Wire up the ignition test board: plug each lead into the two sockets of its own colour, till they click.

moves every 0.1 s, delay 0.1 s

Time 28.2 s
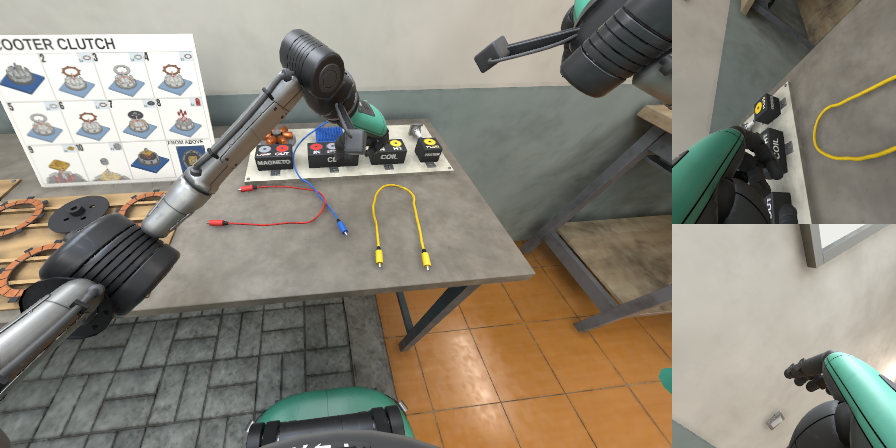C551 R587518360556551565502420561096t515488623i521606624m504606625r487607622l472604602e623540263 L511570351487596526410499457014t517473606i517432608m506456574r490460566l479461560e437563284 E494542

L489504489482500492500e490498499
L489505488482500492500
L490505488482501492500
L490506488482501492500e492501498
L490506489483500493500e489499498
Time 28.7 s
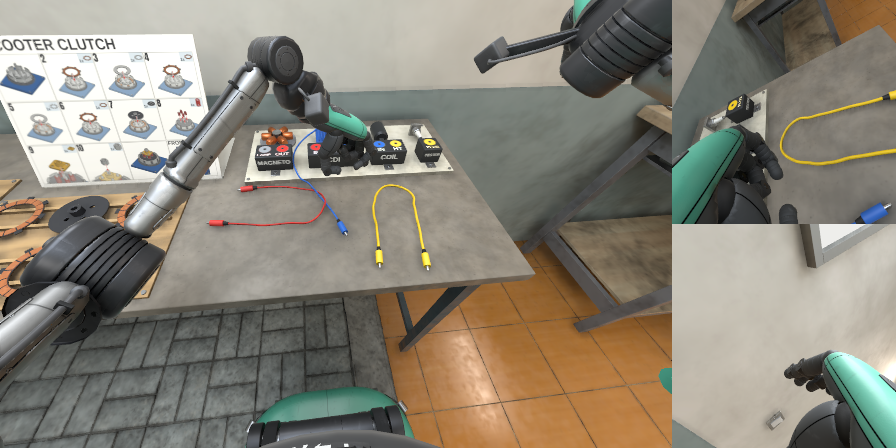C551 R587518360556551565502420561096t515488623i521606624m504606625r487607622l472604602e623540263 L506574343504599490409500459014t517473606i517432608m506456574r490460566l479461560e432563283 E494542

L489510489483500493500
L489516489482501492500
L490522489483501492500
L492525490485500493500
L494521493488500495500
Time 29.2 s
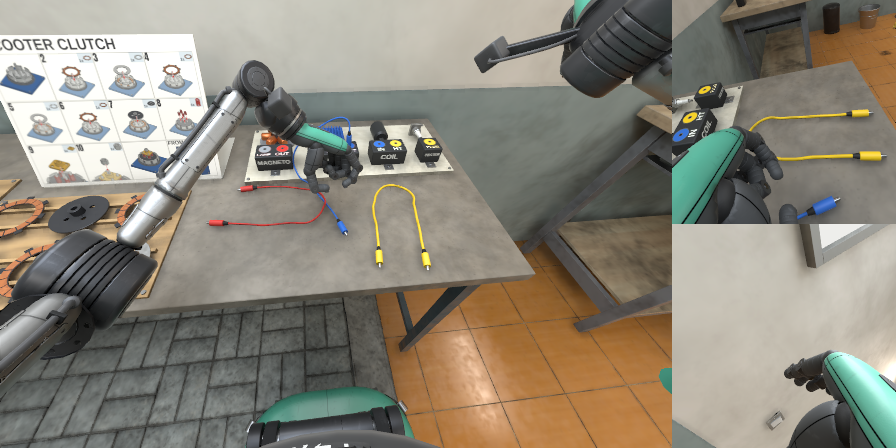C551 R587518360556551565502420561096t515488623i521606624m504606625r487607622l472604602e623540263 L501580336517591462408500460014t517473606i517432608m506456574r490460566l479461560e430567280 E494542

L496514496492500497500
L499507498
L500502499
hold
hold
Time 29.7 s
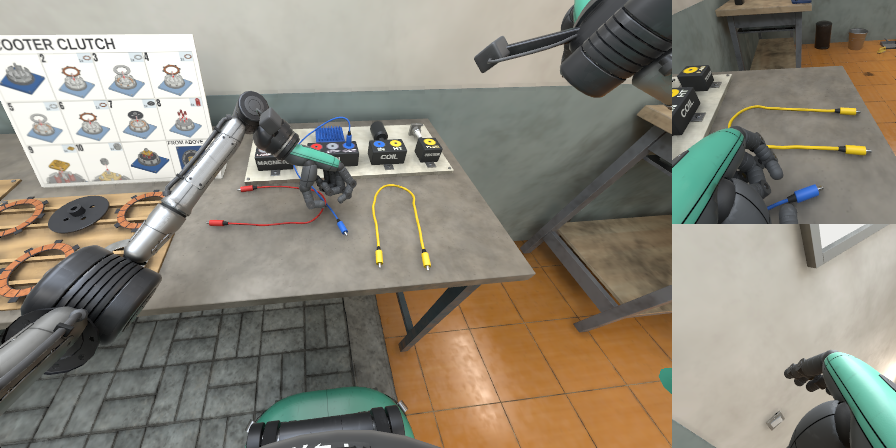C551 R587518360556551565502420561096t515488623i521606624m504606625r487607622l472604602e623540263 L500587334521585451408500460014t517473606i517432608m506456574r490460566l479461560e430570278 E494542

hold
L504505497
L508511494500499500500
L512516491
L513520491500498500500
L510519492
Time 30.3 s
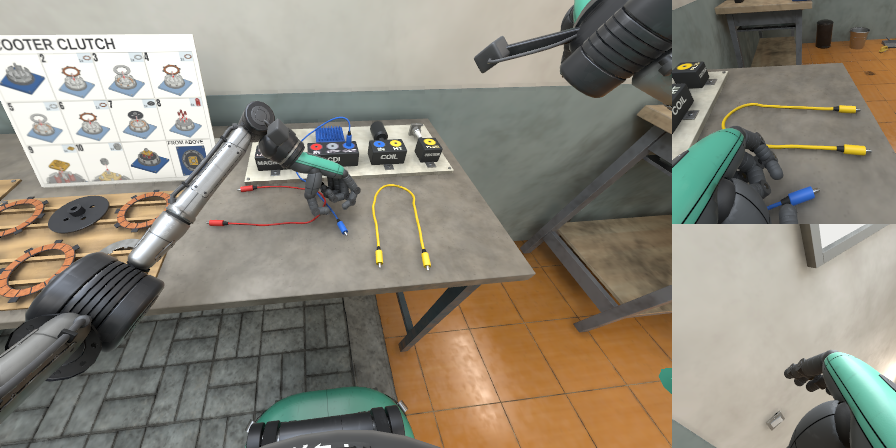C551 R587518360556551565502420561096t515488623i521606624m504606625r487607622l472604602e623540263 L503591332522585452409500459014t517473606i517432608m506456574r490460566l479461560e431573276 E494542

L505515495
L501511498
L500509499
L500507500
L500505500
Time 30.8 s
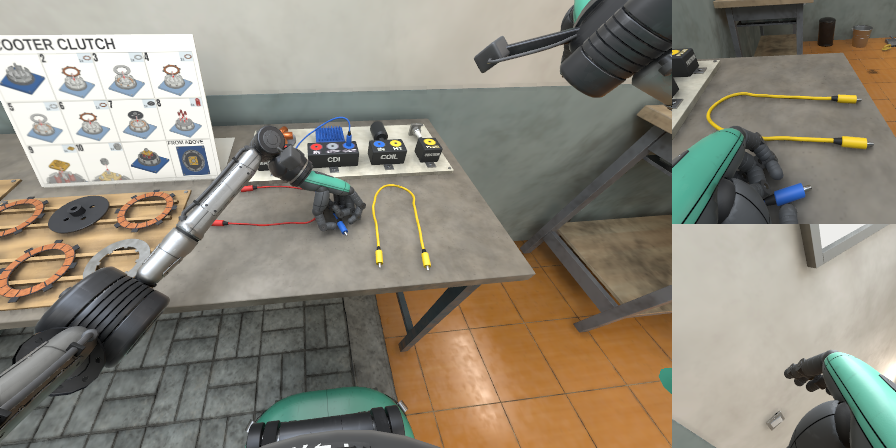C551 R587518360556551565502420561096t515488623i521606624m504606625r487607622l472604602e623540263 L506599329522585452409500458014t517473606i517432608m506456574r490460566l479461560e432577273 E494542

hold
hold
hold
L499502500t500495500i500505500
hold
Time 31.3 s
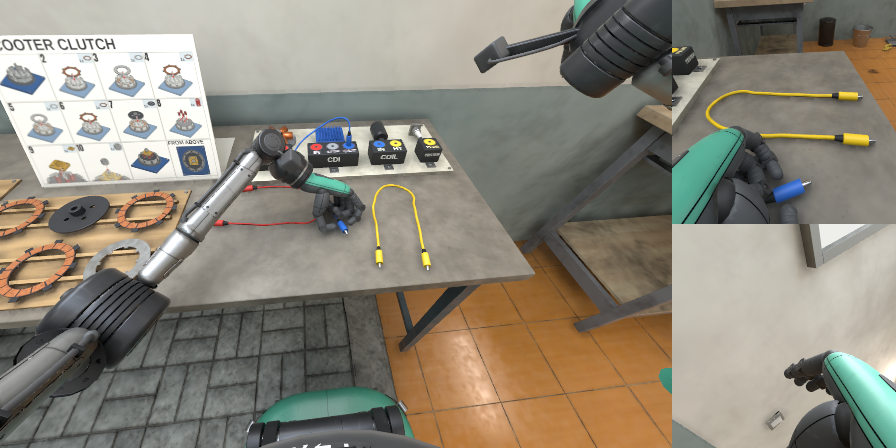C551 R587518360556551565502420561096t515488623i521606624m504606625r487607622l472604602e623540263 L506600330523585452409500458014t517473606i517432608m506456574r490460566l479461560e432577273 E494542

hold
Li501505500
L499501500
Lt500499500i501505500
Lt499498500i500505500
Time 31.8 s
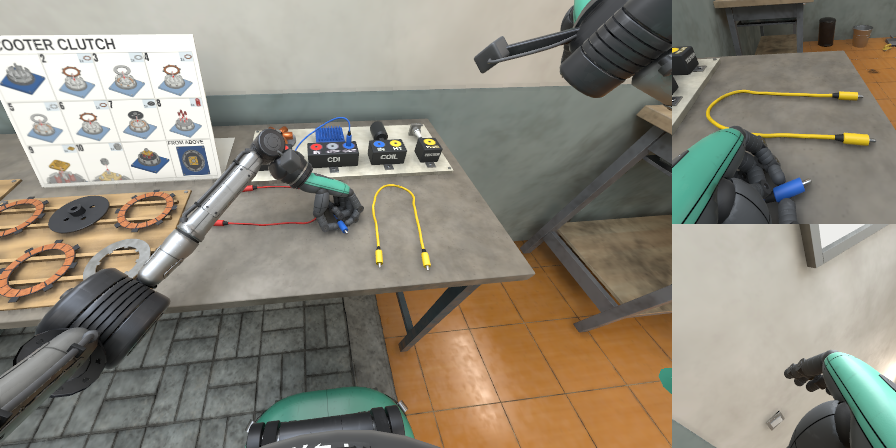C551 R587518360556551565502420561096t515488623i521606624m504606625r487607622l472604602e623540263 L505600330522585452409500458005t518468606i518440607m506456574r490460566l479461560e432577274 E494542

Lt499497500
Lt499500500i499500500
Lt500494497i501506497m500500499r500499499l500499499
Lt501488495i502511494m500500497r500500497l500500497
L499499500t502484492i503515491l501500497
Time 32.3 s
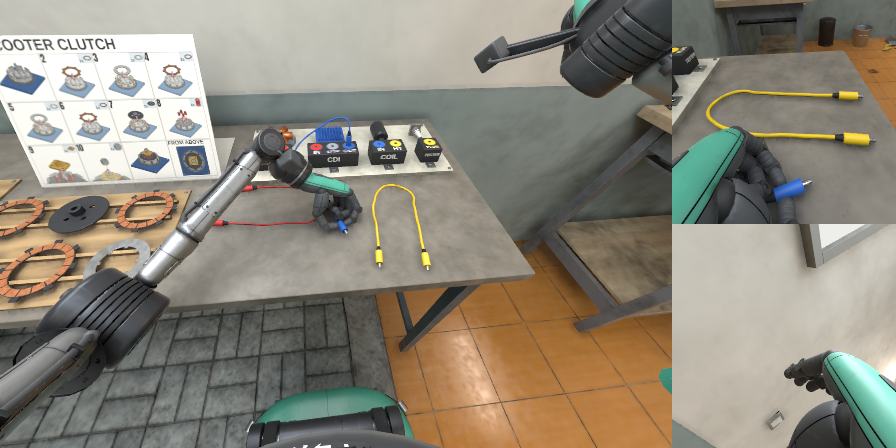C551 R587518360556551565502420561096t515488623i521606624m504606625r487607622l472604602e623540263 L505600330522585452409500458003t518467606i518442607m506456574r490460566l479461560e432577274 E494542

L499496501i503514492m500500497r500500497l501500497
L500490502t501487493i502512493m500500497r500500497l501499497
L501485503502500500500t501492496i501508496m500500497r500500497
L503479507506501501500t501494497i500507497m500500497r500500497l500500498
L505475511509502502500m500500497r500500497l500500498
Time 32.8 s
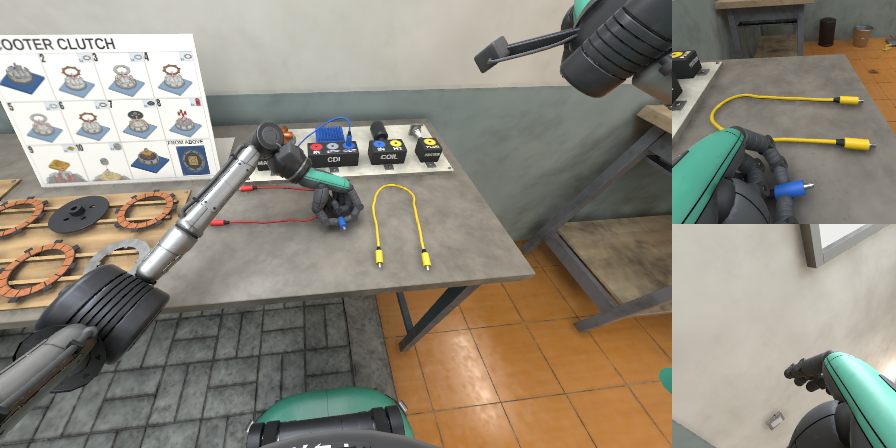C551 R587518360556551565502420561096t515488623i521606624m504606625r487607622l472604602e623540263 L505597331522585453409500458000t517465606i522443607m507456569r490460561l479460555e432576274 E494542

L508471514513503503500m500500497l500500498
L510469516516503504500t500494497m500500497r500499498l500499498
L511467518518503504500
L511468518519503504500m500499498r499499498l500499499
L512472518518503504500
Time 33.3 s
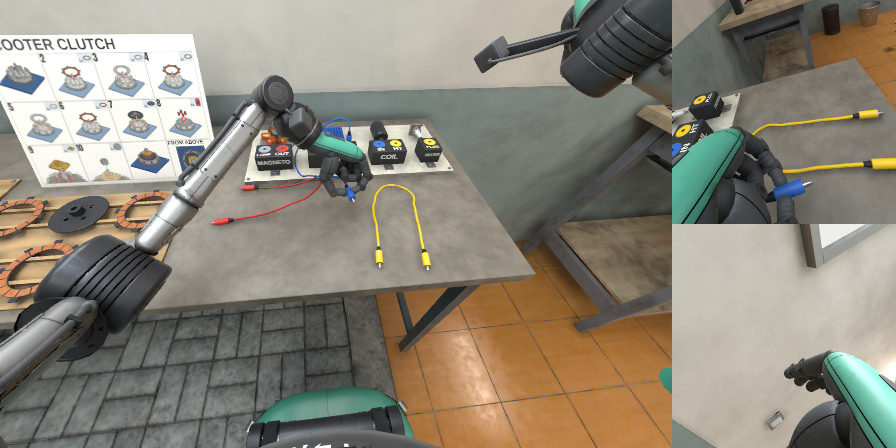C551 R587518360556551565502420561096t515488623i521606624m504606625r487607622l472604602e623540263 L510580341514597478407505464001t517466606i519443608m507456564r491459558l479459552e435565282 E494542

L512476519518503504500
L512484520518504504500r500498499l500499499
L512491521518504504500t500493497i501508495
L513496522518503504500t500492496i502510494
L513497522519503504500t500490495i502511493
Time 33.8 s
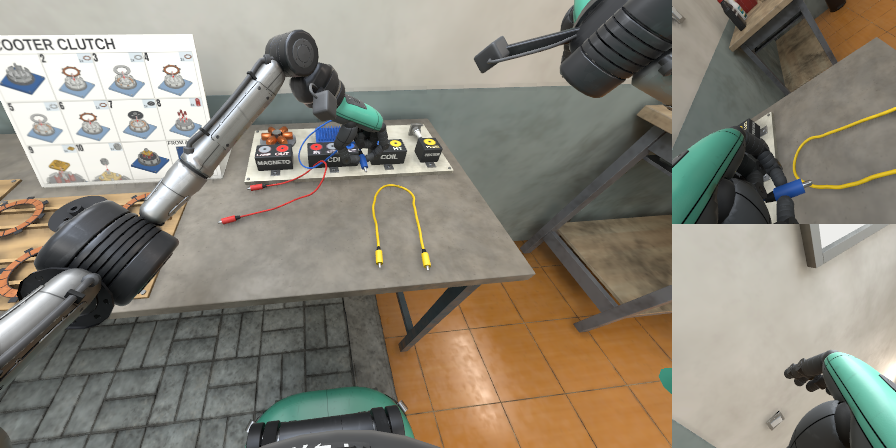C551 R587518360556551565502420561096t515488623i521606624m504606625r487607622l472604602e623540263 L515571352506600507404508472002t517466606i518443608m507455563r490458556l478458551e439559286 E494542

L513498522519503504500t501488494i503512493
L513499522518503504500t501487493i503513492
L513499522518503504500t502486492i503515491
L513499522519504504500
L513498522519504504500i503514491
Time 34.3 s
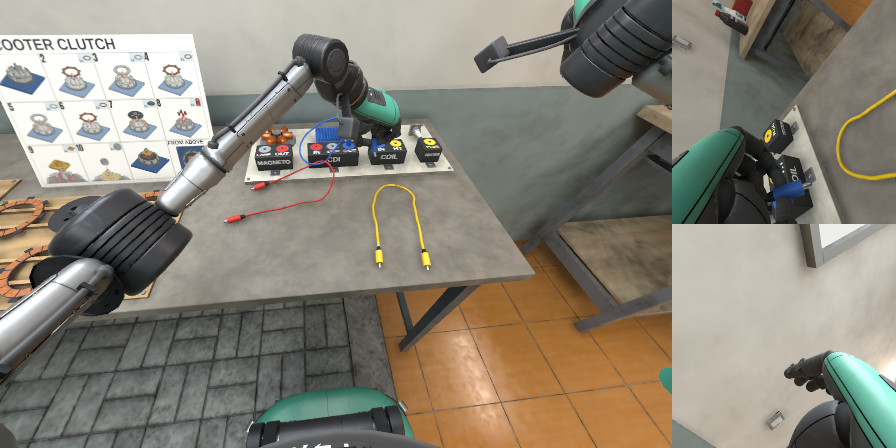C551 R587518360556551565502420561096t515488623i521606624m504606625r487607622l472604602e623540263 L523570367498590543402507481001t516465606i519444607m507455563r490457556l478458551e445555288 E494542

L513499522518503504500
L513500522518503503500e506493502
L512502522518504504500e502489503
L509505522518504504500e501490503
L506510522517503503500e501494502
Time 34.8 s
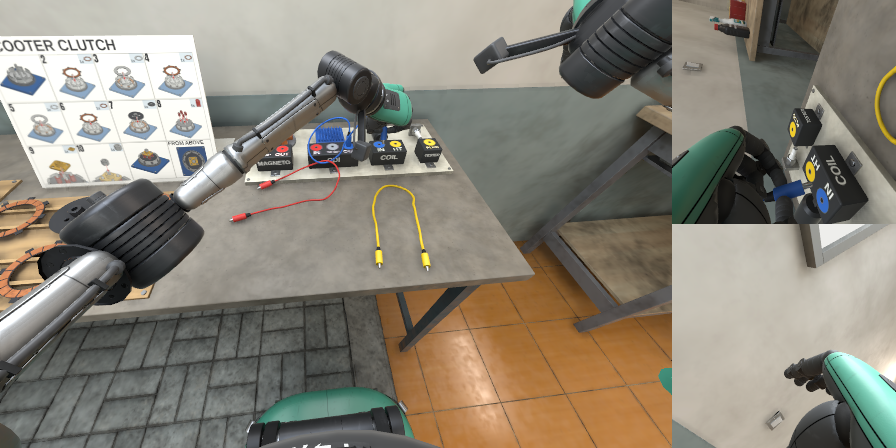C551 R587519360556551565502420561096t515488623i521606624m504606625r487607622l472604602e623540263 L529569380495571570401504490001t516465606i519444607m507455563r490457556l478458551e448551289 E494542

L502513522516503503500e501496501
L499515520514503503500e502498501
L498513514510502502500e501498500
L499508508506501501500t501488493i503513492m500500499e501499500
L499503504503501500500t500492496i502509495e501499500
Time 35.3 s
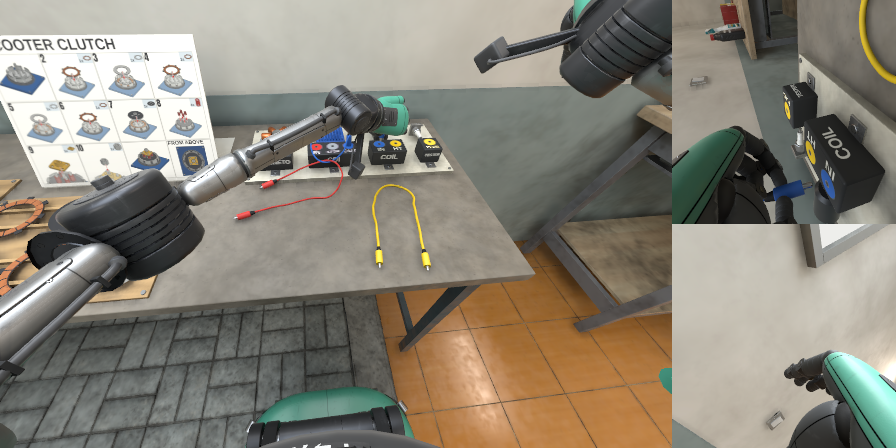C551 R587518360556551565502420561096t515488623i521606624m504606625r487607622l472604602e623540262 L529575391495552586400500494001t516465606i519444607m507455563r490457556l478458551e449549290 E494542

Lt499495497i501507496
hold
hold
hold
L500502502500500496500e498500501
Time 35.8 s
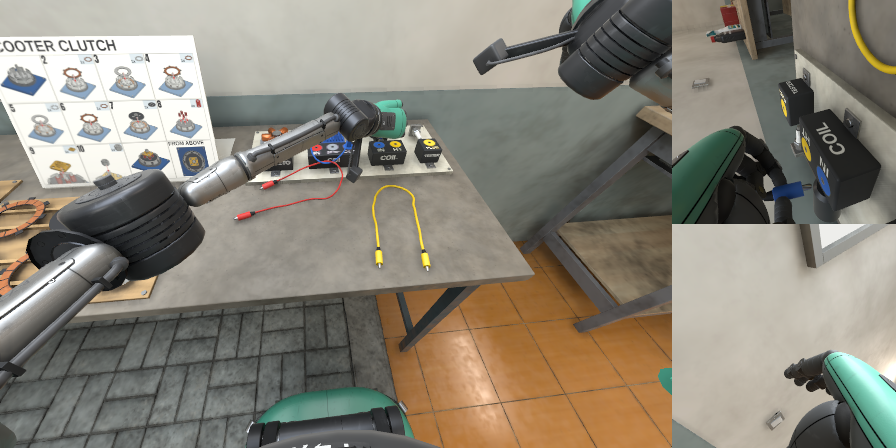C551 R587519360556551565502420561096t515488623i521606624m504606625r487607622l472604602e623540263 L529576392496550586400500495001t515465606i518443608m507455562r490457556l478458551e449550290 E494542

L500504504500500492500e496500500
L499505505501500490500e496504499
L500503504501500490500e498506498
L499503502500500494500
L500500500500500498500
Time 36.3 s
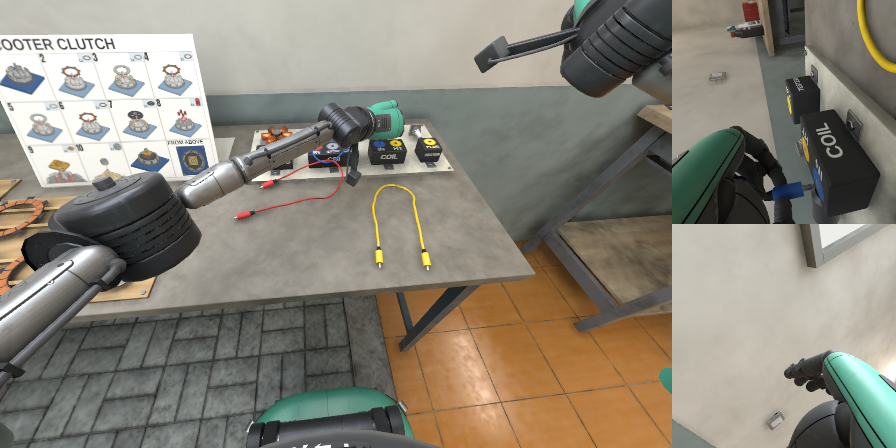C551 R587518360556551565502420561096t515488623i521606624m504606625r487607622l472604602e623540262 L529577393503549587401514495001t515465606i518443608m507455562r490457556l478458551e448551289 E494542

hold
hold
L500501499500500499500
L500503499500500498500
L499504500
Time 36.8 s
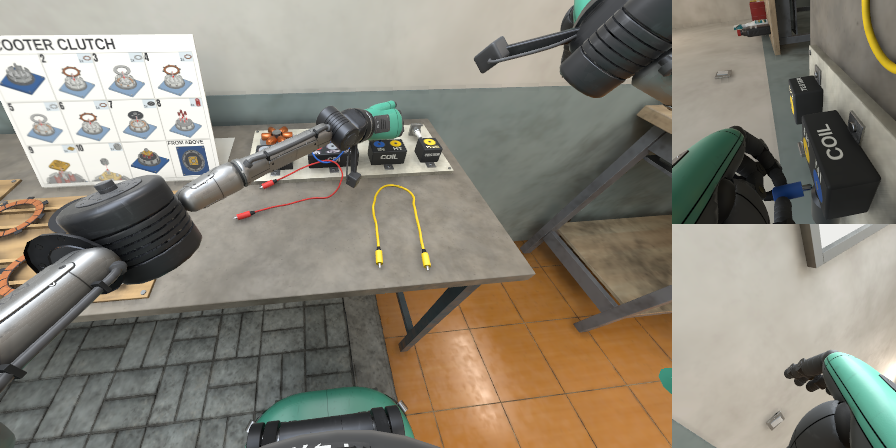C551 R587518360556551565502420561096t515488623i521606624m504606625r487607622l472604602e623540263 L530578393504549587401516495001t515465606i518443608m507455562r490457556l478458551e448551289 E494542

L499504500500500499500
L499505498500500497500
L499507497500500496500
L498509498500500496500t502493497i502509495
L498509499500500497500t502492496i502511493
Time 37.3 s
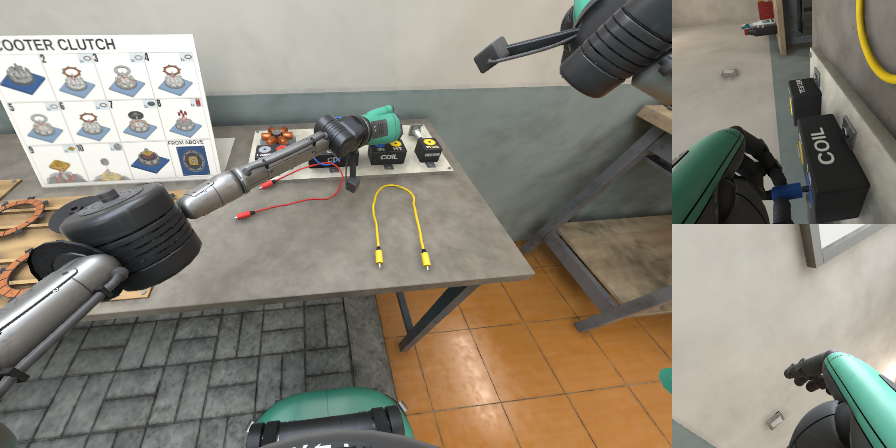C551 R587518360556551565502420561096t515488623i521606624m504606625r487607622l472604602e623540263 L529580393507549587402521495001t513465605i518443608m507455562r490457556l478458551e447555288 E494542

L499509499500500498500t503491496i502512493
Lt504489495i503513492
Lt507487493i502514492
Lt507486493i499514492
hold
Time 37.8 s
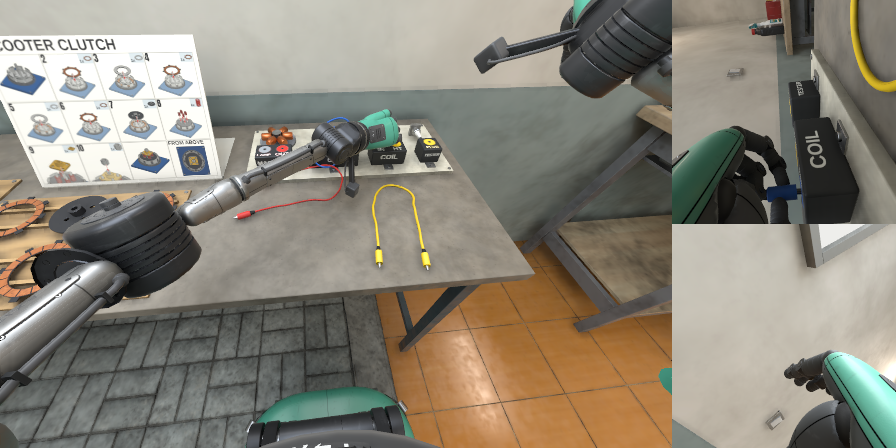C551 R587518360556551565502420561096t515488623i521606624m504606625r487607622l472604602e623540263 L529582393508548587403524495000t512465605i520443607m507455562r490457556l478458551e446556288 E494542

L500503500i503515491
hold
hold
L502506500500500504500t507483491i504517489
L502508501499500507500t508478486i505522484
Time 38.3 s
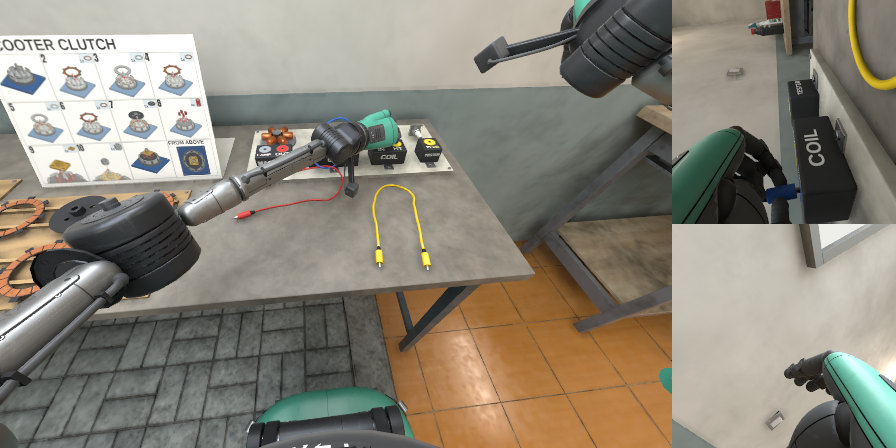C551 R587518360556551565502420561096t515488623i521606624m504606625r487607622l472604602e623540263 L529582393508548587403524495000t512465605i518443608m507455562r490457556l478458551e447556288 E494542

L502511500499500506500t508477486
L501514500i505523483
Lt509477485
L500511500
Li505523483
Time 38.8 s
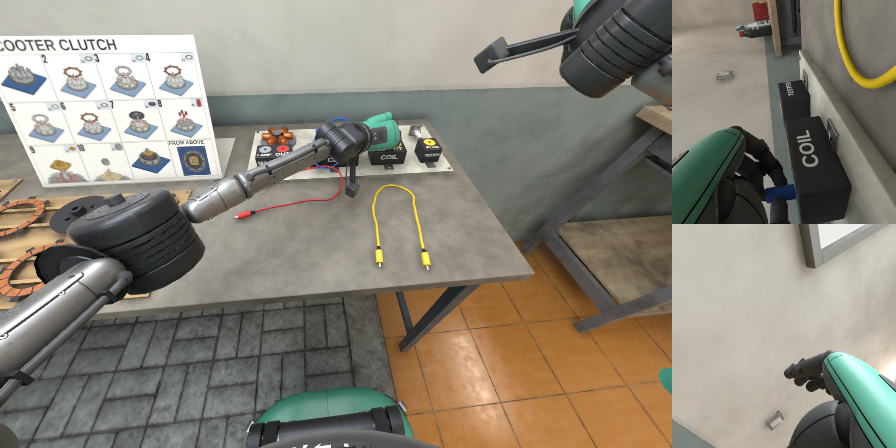C551 R587518360556551565502420560096t515488623i521606624m504606625r487607622l472604602e623540263 L530583393505548587402518496000t511464605i519444608m507455562r490457556l478458551e448555289 E494542

hold
L500510501
L500506501
L500502501
L500498501
L501495501
L501495501
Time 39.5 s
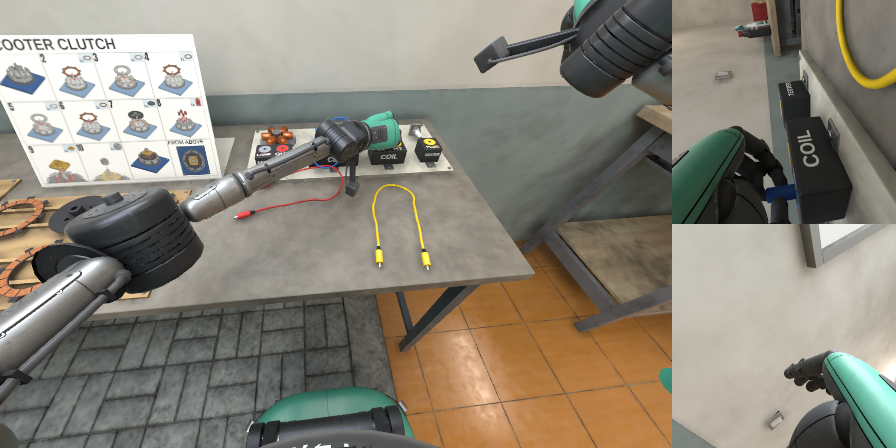C551 R587518360556551565502420561096t515488623i521606624m504606625r487607622l472604602e623540263 L529583392505549587402517495000t512464605i519444608m507455562r490457556l478458551e448554288 E494542

hold
hold
Rm500499500
Ri498500500m500485500r500492501l500499501
Ri496500500m500453485r500462496l502480507
Ri495500500m501444465r502437471l505448499
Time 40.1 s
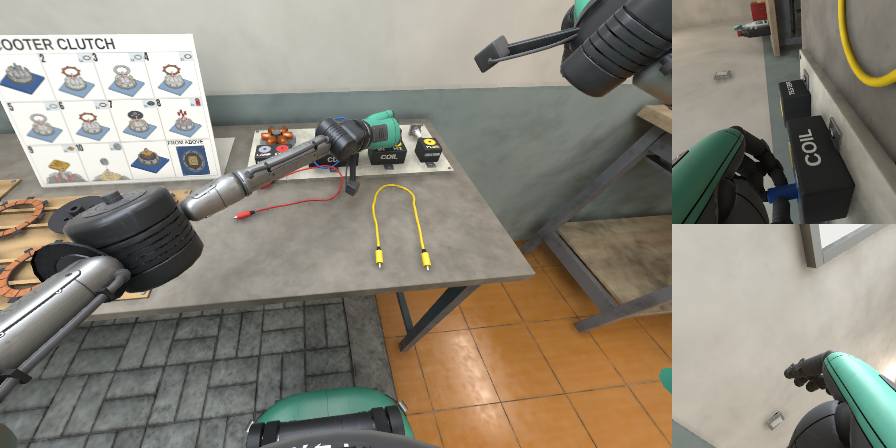C551 R587518360556551565502420561096t515488623i521606624m504603625r487605622l472604602e623539262 L529582393504549587402517495000t513465606i519444608m507455562r490457556l478458551e448554288 E494542

Rm502457453r502446450l507437471
Ri498500500m502481463r502472451l505457452
Rm501495482r501495472l502486460
Rm501499494l500500484
Rr500501497l501500498
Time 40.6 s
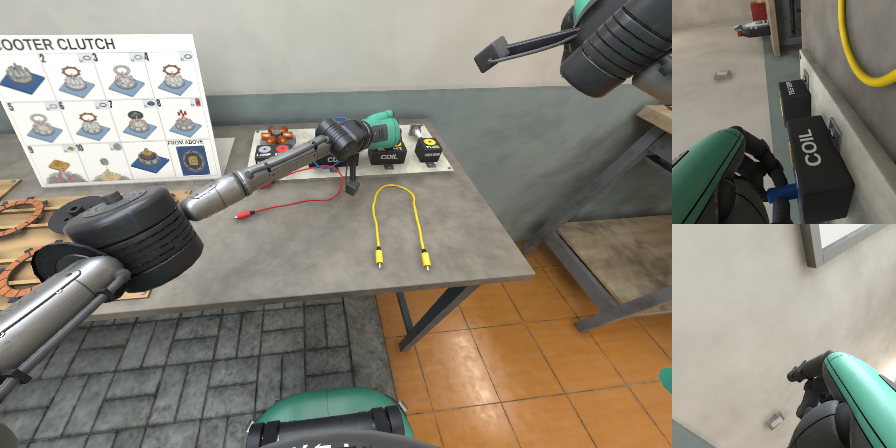C551 R587518360556551565502420561071t515488623i516605624m506544576r490540570l478538565e623540262 L529582393504549587402517495000t513465606i519444608m507455562r490457556l478458551e448554288 E494542

Rt500505501i499495501r500500498l501500497 Lt504487493i502513492
Rt500511501i500489501 L500497500t500499500i500501500
Rt500512501i500488501 Lt500501500i500499500
Rt500511500i500487496 Lt500502500i499499500
Rt500510494i500487487 L501499501t500502499i499499499
Rt500512487i501487483 Lt500503499i500498499
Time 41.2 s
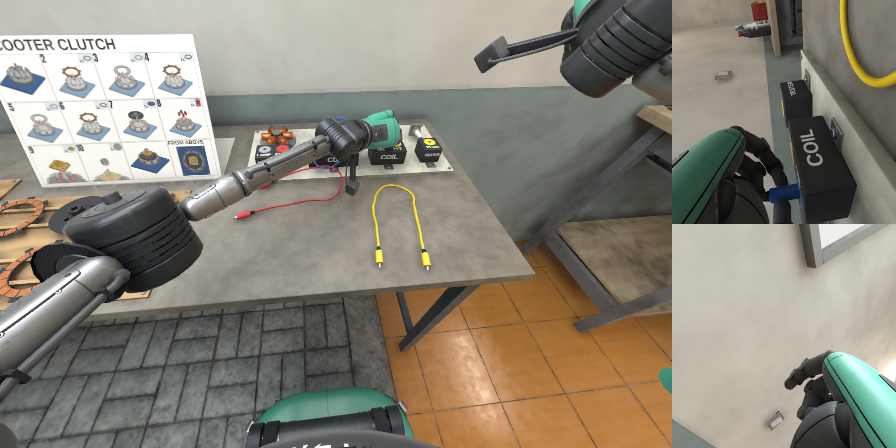C551 R587518360556551565502420561049t515502624i515588623m507544574r490540566l479539560e623540263 L529582393505549587402517495003t514467606i519442609m507455562r490457556l478458551e448554288 E494542

Rt501512484i501490487 L500498498t501508500i499490499m500501504r500500503l500501503
Rt501509487i501490494 L500496495t502511502i498489500m500501506r500501504
Rt501511493i501490499 L499493490t503506501i499493500r500502507l501502506
Rt501509497i501495499 L499489485t502500500m500500506l500501503
Rt500505499i500496500 L499485479499499499500t502497499i500501500m500500506r500500504l500500503
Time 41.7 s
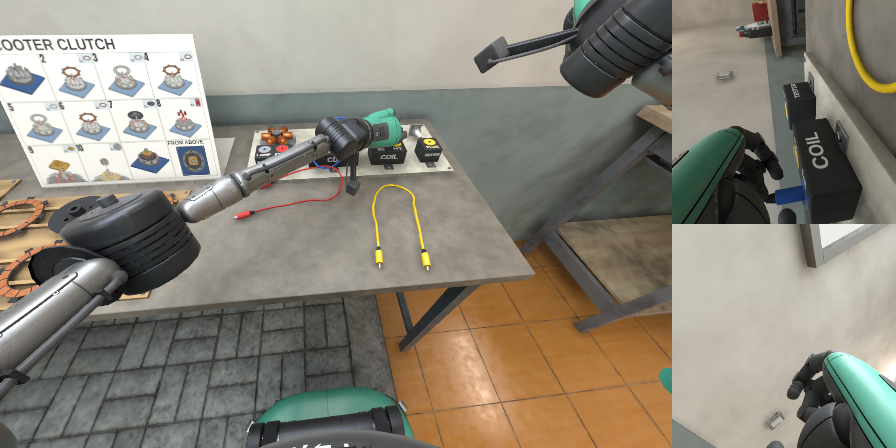C551 R587518360556551565502420561025t517518607i517572608m507544574r490540566l479539560e623540263 L529580390505549587402517495018t515477607i517432608m507456568r490459560l478460554e446556288 E494542

Ri500498500 L499483473498498496500r500500502l500500502
L499482468496496492500m500500503r500500502
Rt500502500 L499481464495494488500
R497501500499499500500t500501500i500498499 L497480462494492486500r500500502l501500501
R491503500497498501500t500507498i501493497m500500498r500500498l500501498 L492480463493492484500r500501501
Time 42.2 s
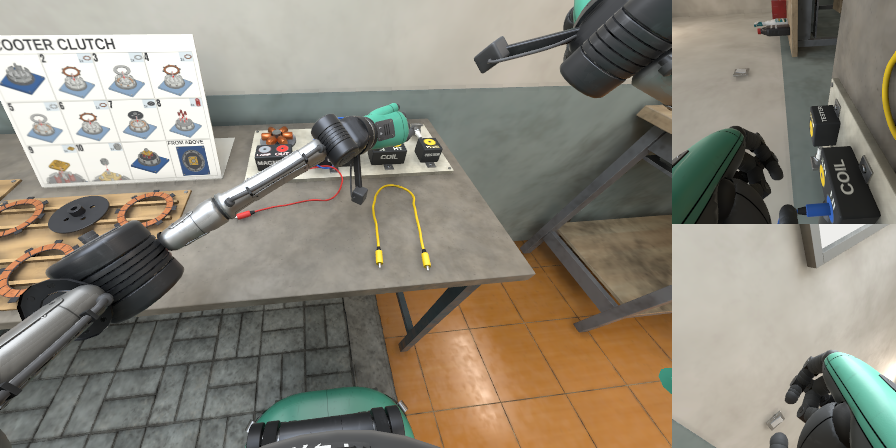C551 R587518360556551565502420561017t517523606i517568608m507544574r490540566l479539560e623540263 L529572375506553585405528489014t517474606i517433608m507457574r490459565l478460558e438566282 E494542

R481507500495495502500t500501500i500499500m499500500r501500500l500501500 L482479469492492484500
R469511501492492504500t501501500i500502501r500500501 L469478477492492484500l500501501
R461515502489489505500m500500501l500500501 L459477483492492484500
R456517502488488505500 L454478487492492484500
R455518502488488505500e484507522 L452478488492492485500
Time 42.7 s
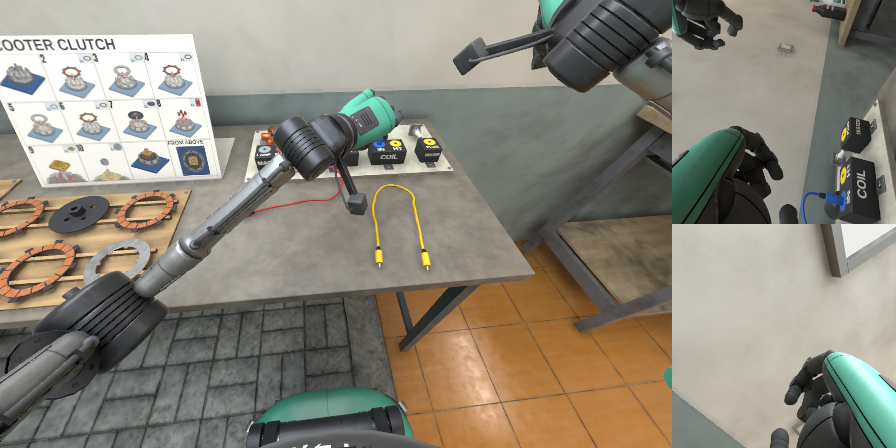C551 R574524360546562564498428570014t517526606i518567608m506544574r490540566l479540559e619543269 L517561360511562578420552471014t517474606i517433608m507457574r490460566l479461559e429578272 E494542

R455518502487487506500 L451478488492493485500
R455518501487487506500 L450478488492493484500
R455519502487488506500 L451478489492492484500
R455518503488488505500 L451478489492492485500
R454518503488487505500 L451478489492492485500
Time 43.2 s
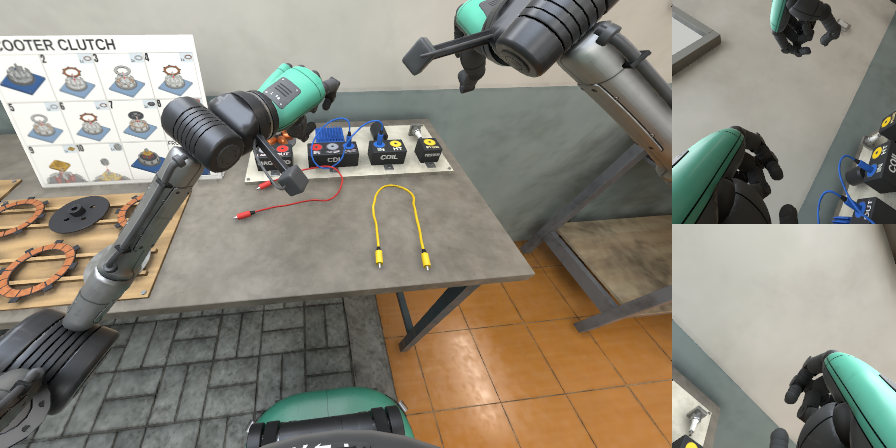C551 R546536361523581554486448584014t518526606i518567608m506544574r490540566l478540560e606549283 L488547352520568571446568451014t517474606i517433608m507457574r490460566l479461559e414582259 E494542

R454519502487487506500 L451477488493492484500
R455518502487487506500e477505517 L451477488493492484500
R455518502488488506500e477504515 L450478488492493484500
R455519503488488506500 L450478488492493484500
R455519503488487506500 L451478489492492484500
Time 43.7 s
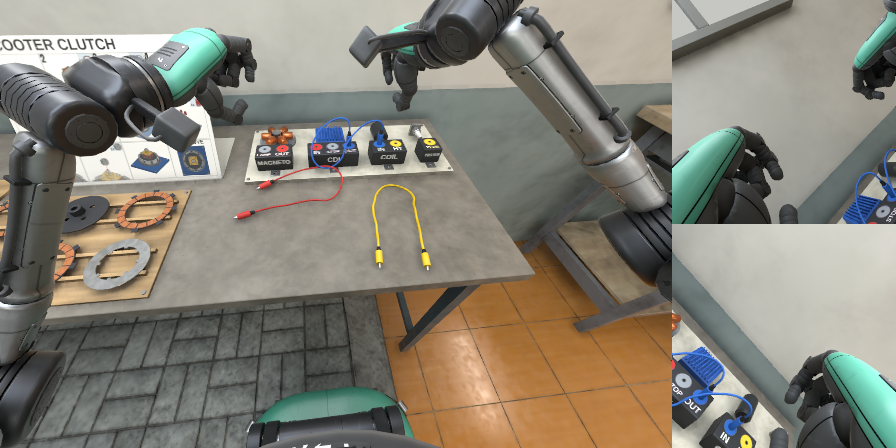C551 R520546361504593536469467589014t518526606i518567608m506544574r490540566l478540560e593552292 L462536344531569565475572436014t517474606i517433608m507457574r490460566l479461559e404581250 E494542

R455519503488487506500 L451478489492492485500
R455519503488488506500 L452479489492493485500
R455519503488488506500 L454479489493493486500
R455519503488488506500 L462483491494494488500
R455519504488488506500 L474488493496496492500
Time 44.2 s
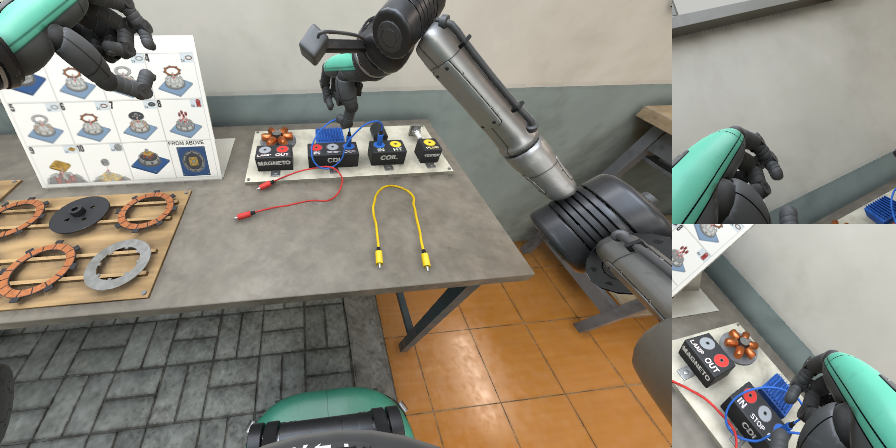C551 R498556361490598515453482586014t518526606i518567608m506544574r490540566l478540560e580555297 L439525338541567562502567426014t517474606i517433608m507457574r490460566l479461559e400579246 E494542

R458520504489488506500 L485493497498497495500
R462522503490490505500 L494497499499499498500
R469525502492492504500
R476527502494493503500
R480529502495495503500
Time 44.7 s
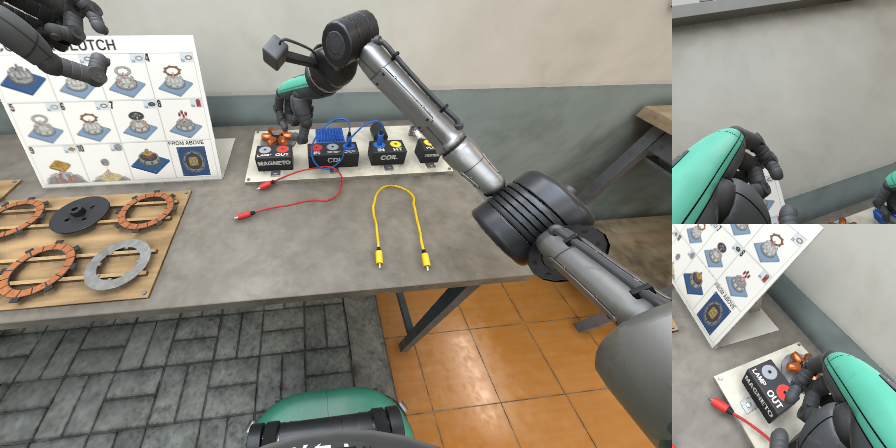C551 R476568361481598491437495578014t518526606i518567608m506544574r490540566l478540560e562556300 L431522336545566561511563423014t517474606i517433608m507457574r490460566l479461559e398578245 E494542

R481529501495495503500
R482528501495495502500
R483526501496496502500
R486521501497497502500
R491514501498498502500
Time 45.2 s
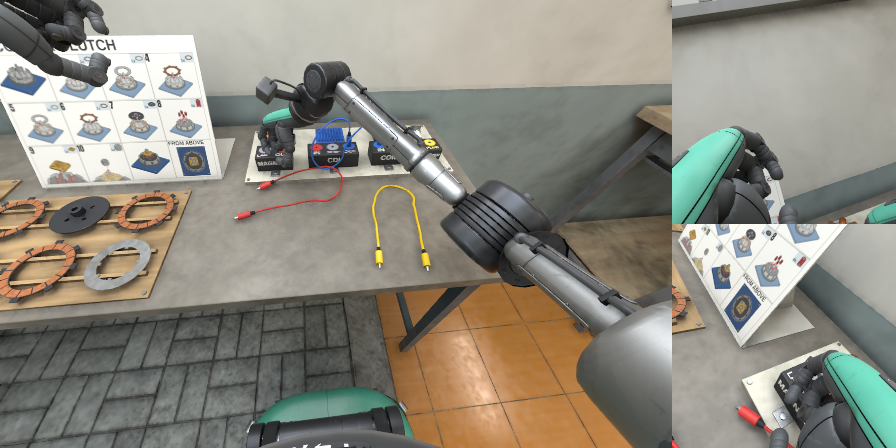C551 R464585362478595479429499571014t518526606i518567608m506544574r490540566l478540560e551560299 L432522336544566561511563423014t517474606i517433608m507457574r490460566l479461559e398578245 E494542

R496507501499499501500
R499503500
hold
R500500499500500500500
R500499500
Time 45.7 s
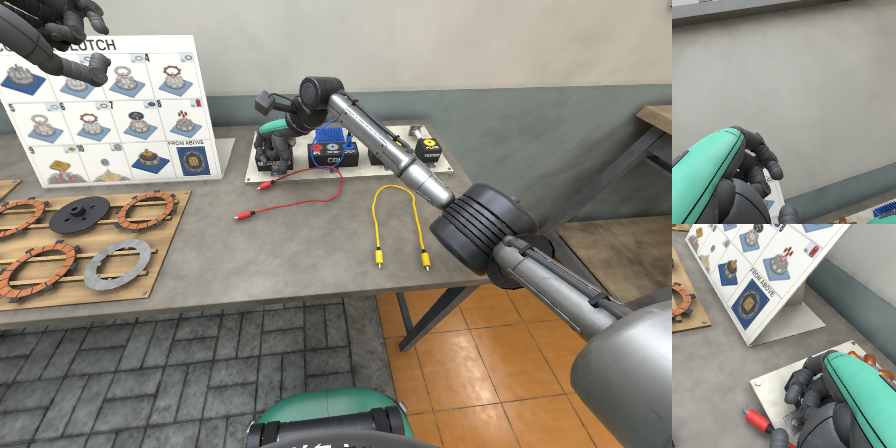C551 R462588362477595477428500570014t518526606i518567608m506544574r490540566l478540560e550560298 L432522336544566561510563423014t517474606i517433608m507457574r490460566l479461559e398578245 E494542

R500499500
R499501499500501501500i500499500
R496506498500504504500t500506499i501494498m500500499r500500498l500500499
R493511497500507507500t500502500i500498500m499500500r500500499l500499500e508515494
R491516495500509510500t500505499i500495498m500500499e510520491
R491517495499509510500t501512495i502489495m500500497r500501498l501500498
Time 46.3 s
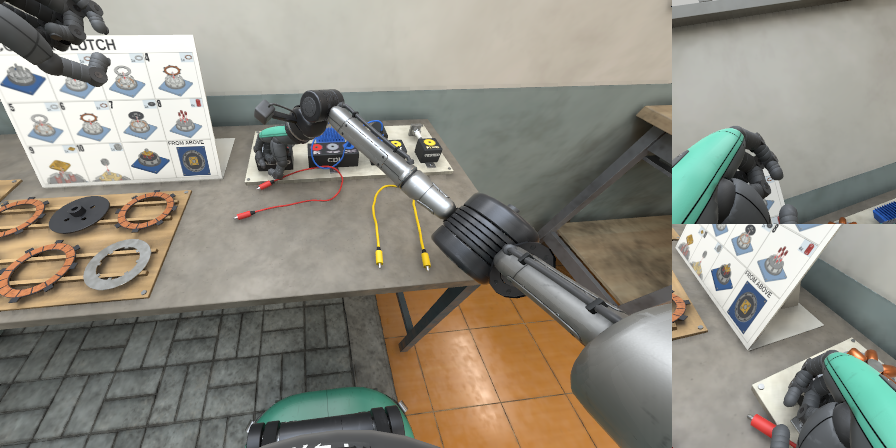C551 R459590361466592480435492576009t518530606i518564607m506544574r490540565l478539559e552565296 L432522336544566561510563423014t517474606i517433608m507457574r490460566l479461559e398578245 E494542

R495522495498505506500t502516493i503485492r500500497
R498523499498502502500t500496502i499504502m500500502r500500502l500501501
R500515501m500500502r500500502l500500502
R503514499m500500502r500500502
R506512496m500500501r500501501l500500503
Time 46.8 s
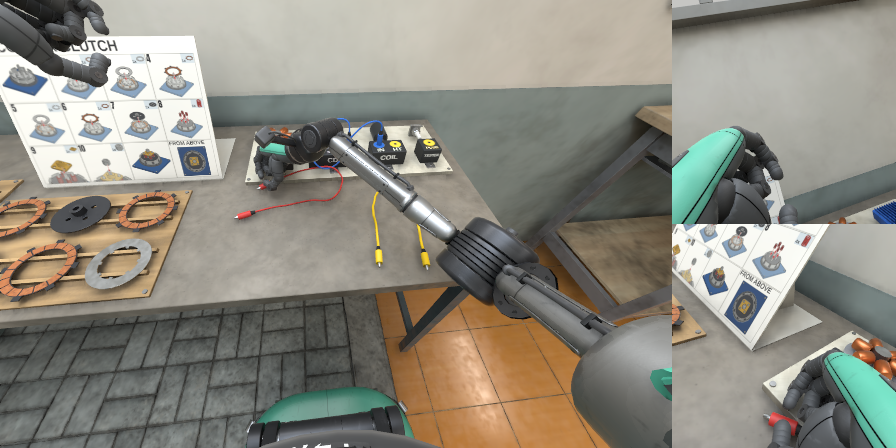C551 R457597359460590483441488580008t518530606i518564607m506544573r490540565l479539558e555571293 L432522336544566561510564424014t517474606i517433608m507457574r490460566l479461559e398578246 E494542

R506508494r500500501
R506504492l500501502
R506505489
R506504489l500500499
R506504490
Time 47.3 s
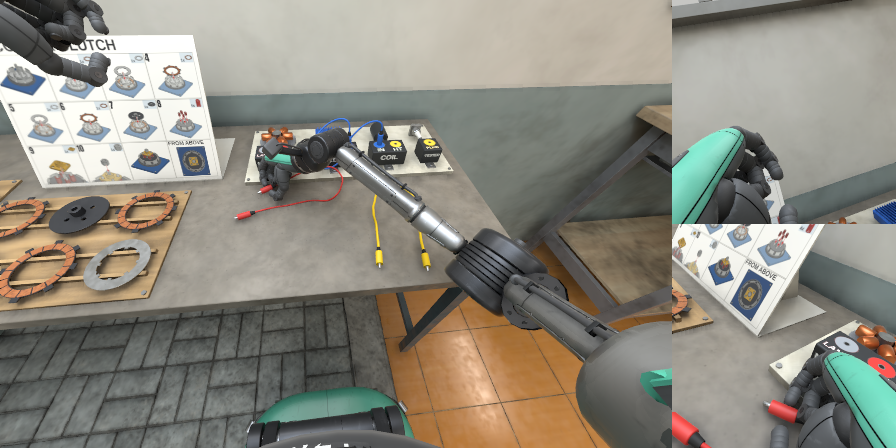C551 R460600354460590482440489579010t518529607i518565607m506543574r490540566l479539561e558574291 L432522336544566561510563423014t517474606i517433608m507457574r490460566l479461559e398578245 E494542

R505504491
R505505491
R504505493
R502504496
hold
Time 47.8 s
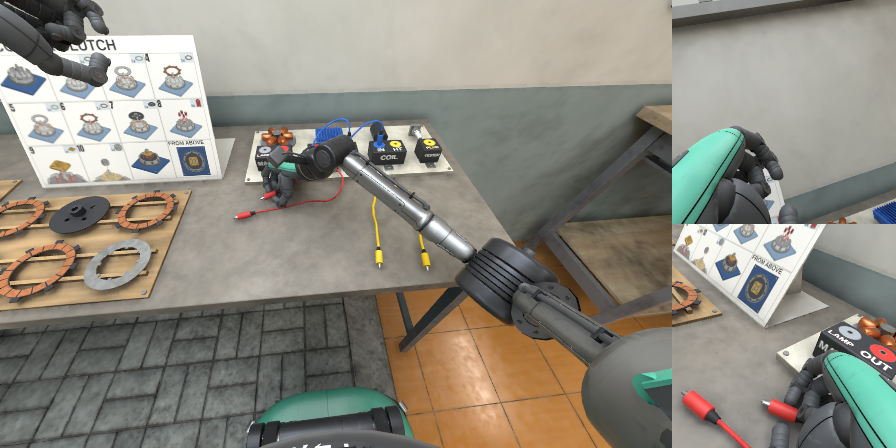C551 R463601350460590481440490579008t518531606i518565607m506543574r490540566l479539560e562577289 L432522336544566561510563423014t517474606i517433608m507457574r490460566l479461559e398578245 E494542

Rt499498501
Rt499497501
hold
Rt498496502
R499502501t498496502
R498502502t499502501i500495500
